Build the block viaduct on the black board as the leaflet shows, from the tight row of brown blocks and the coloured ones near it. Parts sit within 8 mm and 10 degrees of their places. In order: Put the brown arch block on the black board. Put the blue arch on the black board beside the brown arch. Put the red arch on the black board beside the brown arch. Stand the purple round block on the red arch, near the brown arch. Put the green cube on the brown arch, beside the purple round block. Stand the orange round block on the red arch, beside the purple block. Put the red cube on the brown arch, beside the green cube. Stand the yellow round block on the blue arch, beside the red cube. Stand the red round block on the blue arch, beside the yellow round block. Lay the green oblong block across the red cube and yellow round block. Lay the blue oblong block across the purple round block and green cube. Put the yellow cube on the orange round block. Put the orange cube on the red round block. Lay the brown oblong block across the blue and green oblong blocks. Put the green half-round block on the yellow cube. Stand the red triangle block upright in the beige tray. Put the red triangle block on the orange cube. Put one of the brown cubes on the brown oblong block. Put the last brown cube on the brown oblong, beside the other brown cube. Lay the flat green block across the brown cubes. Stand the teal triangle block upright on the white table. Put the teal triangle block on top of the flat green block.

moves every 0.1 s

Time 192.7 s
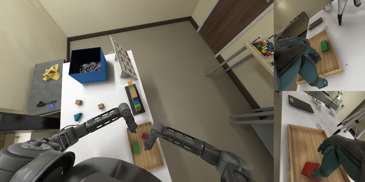C568 R519704226500600500453500412060t515509625i523584625m506585625r490540565e599622214 L483701257500600500458500591062t515492625i524415626m507415626r490460566e396640242 E517569

R525495485 L521501482500518500500e526508508
R526495484 L521501482500518500500e528508507
R526495484 L522502481500518500500
R526495484 L522501481500518500500
R526495484 L521501482500518500500
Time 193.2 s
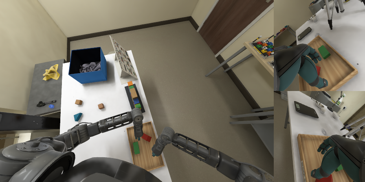C568 R533701217500600500453500412060t515509625i523584625m506585625r490540565e609613203 L495701246500600500492500600062t515492625i524415626m507415626r490460566e411644247 E517569

R526495484 L521502482500518500500
R526495484 L522502481500518500500e530500514
R526495484 L522501481500518500500e530497520
R526495485 L520501483500518500500e531495520
R526495484 L518501484500518500500e531495515
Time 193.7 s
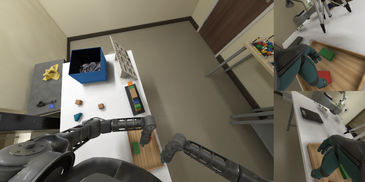C568 R547698208500600500453500412060t515509625i523584625m506585625r490540565e617602193 L506702237500600501527499596062t515492625i524415626m507415626r490460566e428643255 E517569

R526495484 L516502485500517500500
R526495484 L513502488500515500500
R523495486 L511504490499511500500
R516496490 L510508491499506500500
R510498494 L508509494
